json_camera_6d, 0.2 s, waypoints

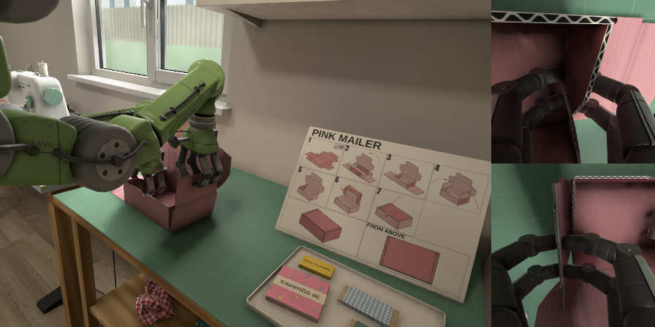R -128 48 725, -16 91 38, -77 -35 53, 0, tips 19 -20 130, 18 -5 127, -18 -5 127, -18 -20 129. L -306 86 882, -23 83 51, -74 -49 47, 0, tips 18 -1 138, 18 -15 139, -18 -16 141, -18 0 135. Base. Camera 417, 9 -94 -33
{"right": {"position": [-0.128, 0.048, 0.725], "rotation": [-0.615, 0.205, -0.761, -0.772, -0.354, 0.528], "gripper": 0.000, "thumb": [0.019, -0.020, 0.130], "index": [0.018, -0.005, 0.127], "middle": [-0.018, -0.005, 0.127], "ring": [-0.018, -0.020, 0.129]}, "left": {"position": [-0.306, 0.086, 0.882], "rotation": [-0.636, 0.268, -0.724, -0.738, -0.486, 0.468], "gripper": 0.000, "thumb": [0.018, -0.001, 0.138], "index": [0.018, -0.015, 0.139], "middle": [-0.018, -0.016, 0.141], "ring": [-0.018, 0.000, 0.135]}, "base": [0.000, 0.000, 0.000]}

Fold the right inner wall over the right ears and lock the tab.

{"right": {"position": [-0.144, 0.043, 0.738], "rotation": [-0.616, 0.211, -0.759, -0.778, -0.319, 0.542], "gripper": 0.000, "thumb": [0.018, -0.016, 0.128], "index": [0.018, -0.014, 0.119], "middle": [-0.018, -0.014, 0.120], "ring": [-0.018, -0.007, 0.123]}, "left": {"position": [-0.313, 0.100, 0.884], "rotation": [-0.634, 0.250, -0.732, -0.732, -0.500, 0.463], "gripper": 0.000, "thumb": [0.018, -0.011, 0.130], "index": [0.018, -0.011, 0.140], "middle": [-0.018, -0.014, 0.143], "ring": [-0.018, -0.007, 0.130]}, "base": [0.000, 0.000, 0.000]}
